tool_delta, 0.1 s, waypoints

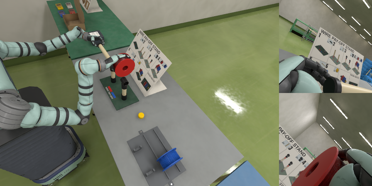R -45 547 619, 58 74 34, 64 -67 37, 81, tips 12 -9 103, 18 96 100, 4 96 102. L -231 652 943, 50 18 -85, -86 0 -51, 30, tips 12 -18 104, 18 -61 105, 3 -60 105. Base. Camera 833, 7 78 62, 100 -9 0

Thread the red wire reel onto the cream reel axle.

R567498497498500501496t500528501i499481505m499486502 L501500500500500500485t503474491i498517495m501509497 B500501500
